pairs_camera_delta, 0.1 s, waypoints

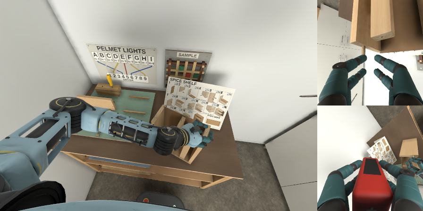R 438 -26 259, 8 -1 100, -72 69 7, 33, tips 20 -23 130, 19 26 130, -19 23 130, -19 -25 131. L 194 113 534, 79 2 61, -42 -71 56, 15, tips 19 17 131, 19 -15 130, -19 -16 131, -19 17 131. Base. Head 8 52. Camera 817, 0 -62 -79

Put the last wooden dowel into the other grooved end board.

R: position x=+0 y=-1 z=+0 rotation rx=-0.5 ry=-0.2 rz=-0.2 grip=-14 thumb thumb_x=-1 thumb_y=+36 thumb_z=-19 index index_x=+1 index_y=-54 index_z=-46 middle middle_x=+1 middle_y=-51 middle_z=-40 ring ring_x=+1 ring_y=+55 ring_z=-45 | L: position x=+0 y=+6 z=+11 rotation rx=-1.0 ry=-1.6 rz=+0.8 grip=+2 thumb thumb_x=+0 thumb_y=+0 thumb_z=+0 index index_x=+0 index_y=-2 index_z=+1 middle middle_x=+0 middle_y=+0 middle_z=+0 ring ring_x=+0 ring_y=+0 ring_z=+0 | base forward=+0 left=+0 turn_left=+0.0 | head pan=-0.6 tilt=+0.0
